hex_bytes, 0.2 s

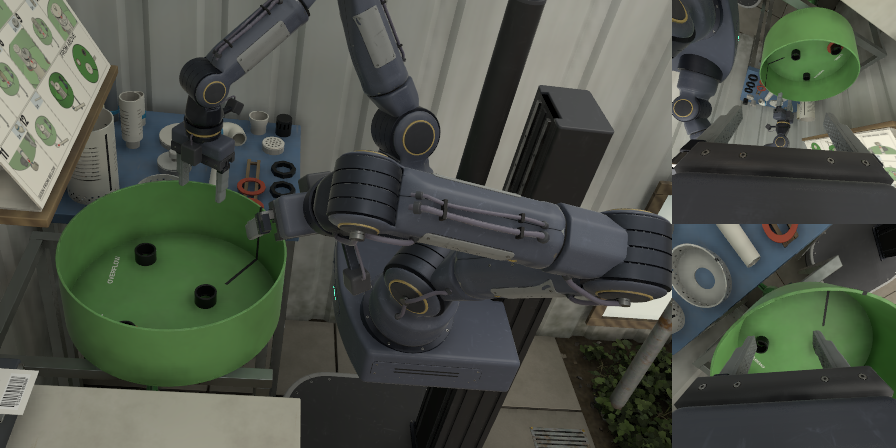R -153 805 1065, -1 100 0, 88 1 -48, 76. L 23 568 694, -26 73 63, -92 0 -39, 110. Base. Camera 1749, 8 63 77, 99 -13 0

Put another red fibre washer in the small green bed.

A0D7BD7707F68078654FE7FE7FB7FF800800800000800800800
